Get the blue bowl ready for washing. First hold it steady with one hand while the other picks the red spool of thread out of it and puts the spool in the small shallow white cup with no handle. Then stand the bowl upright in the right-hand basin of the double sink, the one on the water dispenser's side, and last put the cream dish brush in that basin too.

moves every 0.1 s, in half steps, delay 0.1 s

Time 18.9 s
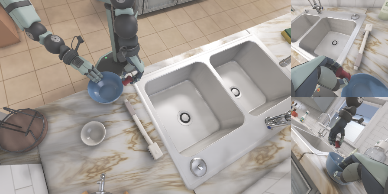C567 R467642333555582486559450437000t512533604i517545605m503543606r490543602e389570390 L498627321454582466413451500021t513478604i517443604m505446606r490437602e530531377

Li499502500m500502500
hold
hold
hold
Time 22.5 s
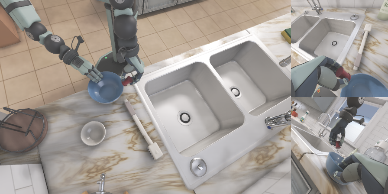C567 R467642333555582485559450437000t512533604i517545605m503543606r490544602e389570390 L497627320455583468412453502020t513477604i518443605m504447606r490440602e529532377

L468496453500516477500t500489497i500506498m500506498r500509500
L463496446500520474500
L463496443501522473500m500506498
L462496441499522472500i500504499
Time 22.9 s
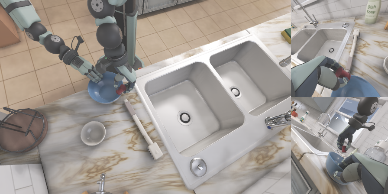C567 R467642333555582486559450437000t512533604i517545605m503544606r490544602e389570390 L491627309466590473406468513017t513476604i518445605m504447606r490450602e514534372

L462496441499522472500r500501500
L463496443499522472500
L463496443501522473500
L463498443501522473500
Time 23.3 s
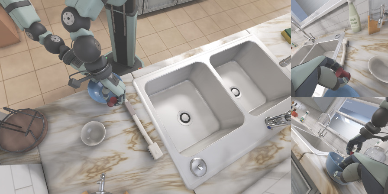C567 R467642333555582486559450437000t512533604i517545605m503544606r490544602e389570390 L484627296481596478405488529017t513475604i518445605m503447605r490451602e494541369

L464498442499522472500
L464498442499522472500
L464496442498522473500
L466498443500522474500t500489497i499505499m500506498
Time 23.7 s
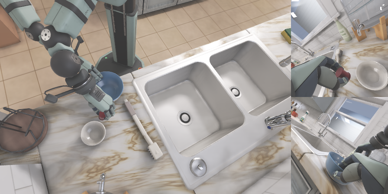C567 R467642333555582485559450437000t512533604i517545605m503544606r490544602e389570390 L476627282500598480411509546017t513475604i518445605m503448605r490451602e475562367

L467502444498522476500t499490497i499504499
L468514450497520478500t499489497i500505499
L473526459496518482500t500487497
L483534477498512486500t500486495i500507498m501507497
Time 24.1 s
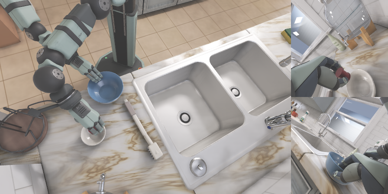C567 R467642333555582486559450437000t512533604i517545605m503544606r490544602e389570390 L470629272513597480421522557017t513475604i517445605m503448606r490451602e471582364

L496530492
L502518501498502499500t500486495m500508497r500501500
L504504505t500490498i500505499m500507498
hold
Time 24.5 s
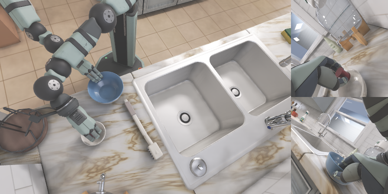C567 R467642333555582485559450437000t512533604i517545605m503544606r490544602e388570390 L468635269516596479424526560016t513475603i518445605m503448605r490451602e475593362

hold
Lt500489497i500504499
hold
L505502506
L504518508
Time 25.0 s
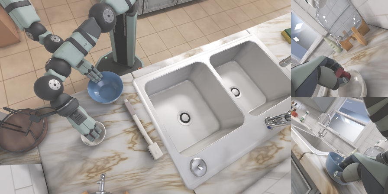C567 R467642333555582486559450437000t512533604i517545605m503544606r490544602e388570390 L468635269516596479424526560016t512476604i518446605m503448606r490452602e475593362

L501534511
L501536511
L503534510
L502528507
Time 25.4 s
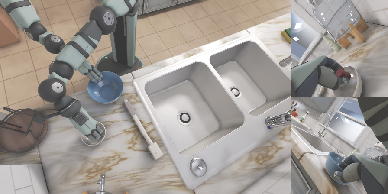C567 R467642333555582486559450437000t512533604i517545605m503544606r490544602e389570390 L468641270516596479424526560016t512476604i518446605m503448606r490452602e475596362

L504524505
L505512506
hold
hold
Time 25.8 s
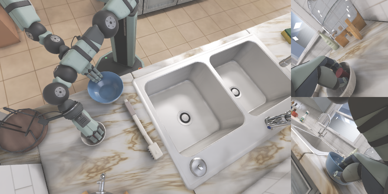C567 R467642333555582486559450437000t512533604i517545605m503544606r490544602e389570390 L468646269516596479424526560016t513476604i518446605m503448606r490452602e476599362

hold
hold
hold
Le512514494
Le519520489
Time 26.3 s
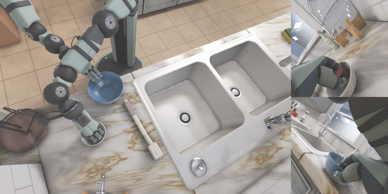C567 R467642333555582486559450437000t512533604i517545605m503544606r490544602e389570390 L468646270516596479424526560016t512476604i518446605m503448606r490452602e476599362

Rt500515494r499500500 Le520520490
Lt500493498i500502499m500504498e515512491
L502496507t500499500i500501500m500501500
L502494507t500501500i500499500m500499500r500499500
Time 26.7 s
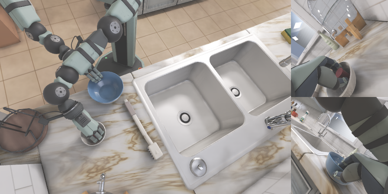C567 R467642333555582486559450437000t512533604i517545605m503543606r489544602e388570390 L468646270516596479424526560017t513476604i518445605m503448606r490452602e480603361

Le489490504
L502494507t500500499i500499500m500499500r500498500
L502494507t500501500i500499500m500499500r500498500e488486503
L502486507t500504500i500496500m500496500r500495500e485480506
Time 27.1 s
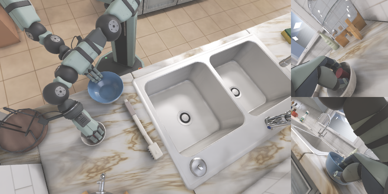C567 R467642333555582485559450437000t512533604i517545605m503544606r489544602e389570390 L468645270516596479424526560020t512478604i518444605m503446606r490450602e479602361

L503470510t500508500i500492500m500490499r500490500e478470506
L504452511499498502500t500505500r500489500e479462507
L505438516500496503500i500496500m500495499r500491500e480452510
L513438523499494507500i500500501m500499500e473426515
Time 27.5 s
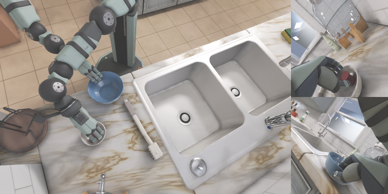C567 R467642333555582486559450437000t512533604i517545605m503544606r489544602e389570390 L468639270516596479423526559035t512484604i518437605m503437605r490440602e474595363

L523452538499488514500i500501500e476396522
L531468554500482520500
L538480565502480524500
L541486567500478526500
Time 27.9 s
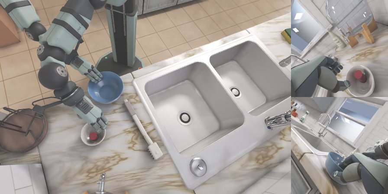C567 R467642333555582486559450437000t512533604i517545605m503544606r489544602e389570390 L472630278506598479416516551034t512484604i518437605m503437605r490437602e470574367

L540488566501478528500
Rt499514494r501498500 L540490566501478528500
L540488566501478528500
L540488566501478528500
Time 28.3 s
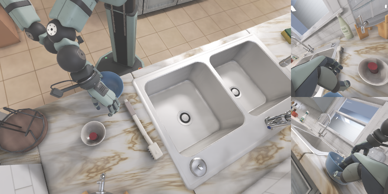C567 R467642333555582486559450437000t512533604i517545605m503544606r489544603e388570390 L480627291489597478407498537034t512484604i518437605m503437605r490437602e481551369

L539488563501476528500
L539488563499476527500
Rr500498499 L539488563499478527500
L538488565501478528500
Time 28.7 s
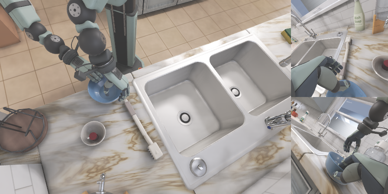C567 R467642333555582486559450437000t512533604i517545605m503544606r489544603e388570390 L488625304473593474405478521034t512484604i518437605m503437605r490437602e499537372

L538490565501478528500
L538494562499478527500
L534500554500482523500
L526506545501486518500
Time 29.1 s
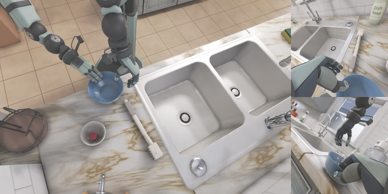C567 R467642333555582485559450437000t512533604i517545605m503543606r489543603e388570390 L495623317459586468409459506034t512484604i518437605m503437605r490437602e519530377

L516514532500490513500
L508518519501494508500
L503512510
L499504504500498500500
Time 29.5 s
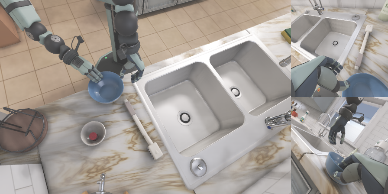C567 R467642333555582486559450437000t512533604i517545605m503543606r489543603e389570390 L498626322454582466413451500034t512484604i518437605m503437605r490437602e529530378

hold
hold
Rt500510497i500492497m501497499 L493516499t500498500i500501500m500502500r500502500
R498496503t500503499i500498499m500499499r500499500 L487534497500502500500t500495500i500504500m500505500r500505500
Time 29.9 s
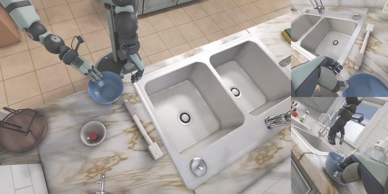C567 R467642333555582485559450437000t512533604i517545605m503543606r489543603e389570390 L498627322454582466413451500034t512484604i518437605m503437605r490437602e529530378

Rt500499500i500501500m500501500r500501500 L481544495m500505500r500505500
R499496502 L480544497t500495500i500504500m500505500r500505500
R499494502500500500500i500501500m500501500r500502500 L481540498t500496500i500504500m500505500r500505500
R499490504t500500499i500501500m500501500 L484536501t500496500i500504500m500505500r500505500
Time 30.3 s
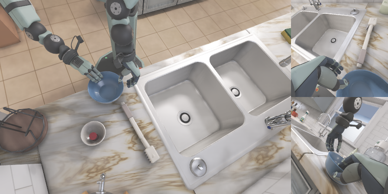C567 R467642333555582486559450437003t512530605i517547605m503545606r489544603e388570390 L494636321454582466413451500024t512479604i518442605m503443605r490443602e525535372

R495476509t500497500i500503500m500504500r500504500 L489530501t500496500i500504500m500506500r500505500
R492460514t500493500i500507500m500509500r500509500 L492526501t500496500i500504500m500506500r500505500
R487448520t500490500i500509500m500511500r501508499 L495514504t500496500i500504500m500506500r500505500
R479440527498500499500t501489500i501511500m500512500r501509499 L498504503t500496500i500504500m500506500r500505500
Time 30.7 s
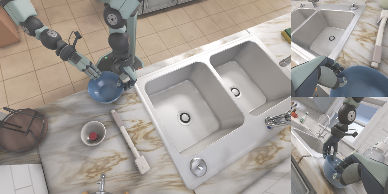C567 R465636334555582486559450437012t512526605i517551605m503551606r489551603e387566391 L492643321454582466413451500013t513474604i518447605m503450606r490449602e522539368

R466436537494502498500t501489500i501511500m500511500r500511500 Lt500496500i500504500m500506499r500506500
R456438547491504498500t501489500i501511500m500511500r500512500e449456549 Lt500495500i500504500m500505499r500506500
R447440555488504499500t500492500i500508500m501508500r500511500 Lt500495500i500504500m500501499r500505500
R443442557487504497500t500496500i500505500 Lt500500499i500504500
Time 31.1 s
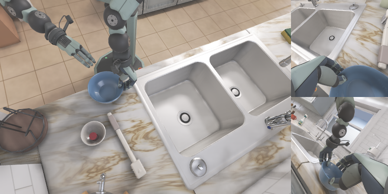C567 R458623342555581481557446438039t513513605i518565605m503565606r489564602e380555400 L492643321454582466413451500004t513470605i518452605m503455606r490456603e521539368

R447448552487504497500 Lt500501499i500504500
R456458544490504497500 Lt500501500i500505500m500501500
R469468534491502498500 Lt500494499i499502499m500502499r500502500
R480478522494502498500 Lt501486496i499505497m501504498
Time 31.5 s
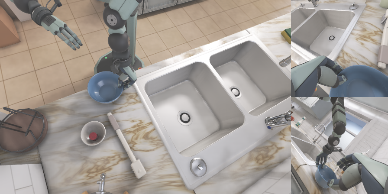C567 R448613352556578472554440441045t513511605i517568605m504568606r490568602e369548413 L492643321454582466413451500003t513471604i518455606m503454606r490458603e521539368

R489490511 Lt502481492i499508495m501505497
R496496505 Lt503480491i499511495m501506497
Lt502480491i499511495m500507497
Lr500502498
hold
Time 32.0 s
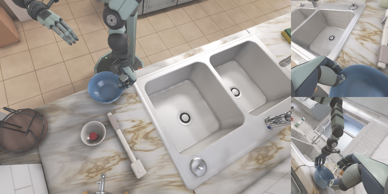C567 R446611354556577470553438442045t513511605i517568605m504568606r490568602e366547418 L492643321454582466413452500000t512467604i517456604m503455605r490459603e521539368

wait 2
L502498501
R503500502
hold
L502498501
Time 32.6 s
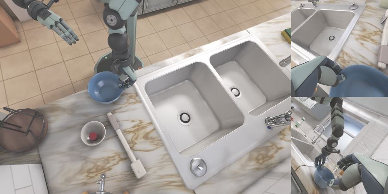C567 R446611354556577470553439442045t513511605i517568605m504568606r490568602e366547417 L492643321454582466412452500000t512467604i516456604m503455605r489460601e521539368

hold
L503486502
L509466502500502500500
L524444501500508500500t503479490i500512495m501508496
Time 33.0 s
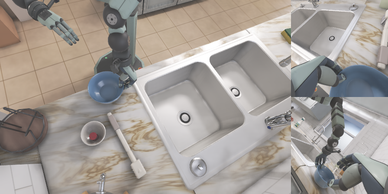C567 R446611354556577470553439442045t513511605i517568605m504568606r490568602e366547417 L492641321454582466412452500000t512467604i516456604m503455605r489460601e521538368

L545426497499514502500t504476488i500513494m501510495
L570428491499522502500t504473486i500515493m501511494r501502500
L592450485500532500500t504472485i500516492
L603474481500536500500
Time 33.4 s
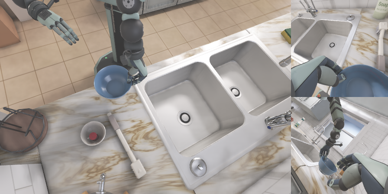C567 R446611354556577470553438442045t513511605i517568605m504568606r490568602e366547417 L503628319451582472413452512000t512467604i516456605m502455605r490461601e532532377

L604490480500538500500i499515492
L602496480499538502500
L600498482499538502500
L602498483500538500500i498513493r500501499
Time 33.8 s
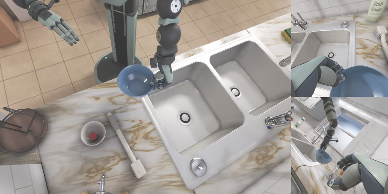C567 R446611354556577470554439442045t513511605i517568605m504568606r490568602e366547417 L525627315445582487420451535000t512467604i519457604m502455605r490460602e550534384

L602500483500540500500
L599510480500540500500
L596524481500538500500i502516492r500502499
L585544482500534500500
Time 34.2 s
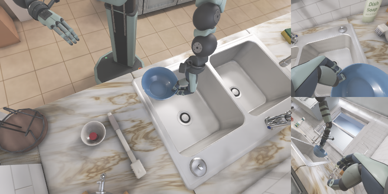C567 R446611354556577470554439442045t513511605i517568605m504568606r490568602e366547417 L546629311443582503433451556000t512467604i514455604m502455605r490461601e560540387

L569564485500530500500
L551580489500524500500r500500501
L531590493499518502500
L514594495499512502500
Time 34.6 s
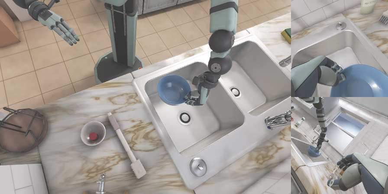C567 R446611354556577470554439442045t513511605i517568605m504568606r490568602e366547417 L560644308445582514445451568000t512467604i517456604m502455605r489461602e564551381

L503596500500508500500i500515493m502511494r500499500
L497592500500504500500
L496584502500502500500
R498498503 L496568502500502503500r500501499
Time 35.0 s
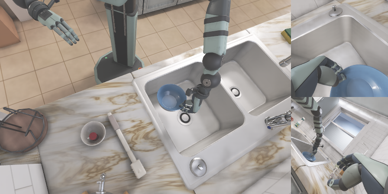C567 R446611354556577470554439442045t513511605i517568605m504568606r490568602e366547417 L561664307446582517449452571000t512467604i516456604m504454605r489460602e565564373

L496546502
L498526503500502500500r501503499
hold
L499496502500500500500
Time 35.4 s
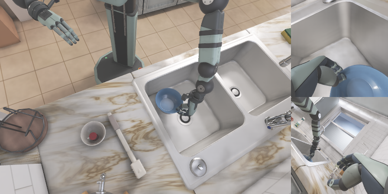C567 R446611354556577470554439442045t513511605i517568605m504568606r490568602e366547418 L561674307446582518450452572000t512467604i516456604m504454605r490460602e564572370

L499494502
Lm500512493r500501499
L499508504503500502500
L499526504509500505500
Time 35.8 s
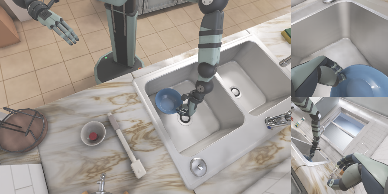C567 R446611354556577470554439442045t513511605i517568605m504568606r490568602e366547418 L561674307446582518450452572000t512467604i516456605m502455605r490461602e564573369

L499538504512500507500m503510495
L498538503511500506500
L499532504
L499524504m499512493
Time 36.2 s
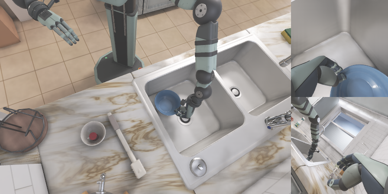C567 R446611354556577470554439442045t513511605i517568605m504568606r490568602e366547417 L561682308443579524452445568000t512467604i516456604m505454605r490460602e562580366

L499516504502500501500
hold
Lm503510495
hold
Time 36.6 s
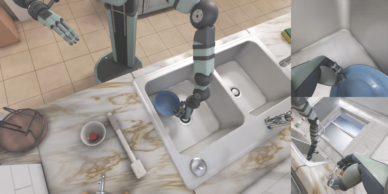C567 R446611354556577470554439442045t513511605i517568605m504568606r490568602e366547418 L561685308443579524452444568000t512467604i516456604m501455604r490461601e561584365

hold
L499496502498500499500t501485494i500508497m500505497
Lt499500500i500499500m498501499r500501500
Lm498500500r500499500
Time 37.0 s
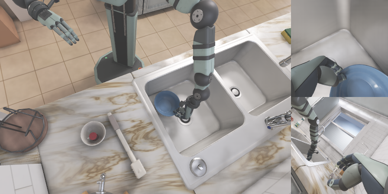C567 R446611354556577470554439442045t513511605i517568605m504568606r490568602e366547417 L561685308443579524452445569000t512467604i516456605m504455605r490461601e561584365

L499496504t500500499i500499500m499499500
L500494503t500499499i500499500m499498500r500498500
L500490503t500500499i500499500r500498500
L503474500t500504500i500495500m499495500r500494500
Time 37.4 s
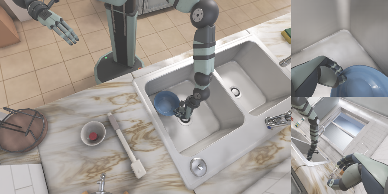C567 R446611354556577470554439442045t513511605i517568605m504568606r490568602e366547417 L561685308443579524452445568004t512470604i516454605m502453604r490459601e561583365

L506454495t501509500i500490500m500491500r500489501
L508434493500506500500t501511501i501487501m501488501r500486501
L505420494500512500500t500511501i501487501m501488501r500485500
L501404496500522500500t500511500i501488500m501488500r500485500
